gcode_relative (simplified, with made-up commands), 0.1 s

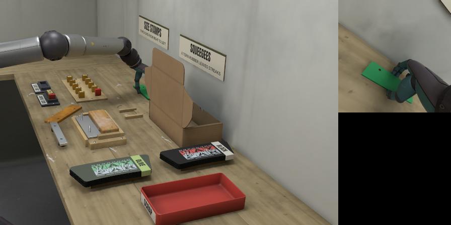R 753 333 14, 1 0 -100, 96 29 1, 45, tips 15 14 124, 24 74 125, 6 74 125, -10 40 66, -21 39 60. Base. Camera 595 -1458 631, 14 92 -37, 99 -13 4

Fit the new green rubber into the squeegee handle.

G91 G1 X-0.2 Y-0.1 Z0.9 A0.0 B0.0 C0.0 S28.4
M100 (thumb) 0.0 3.4 -1.1
M100 (index) 0.1 -1.5 -0.2
M100 (middle) 0.0 -1.6 -0.7
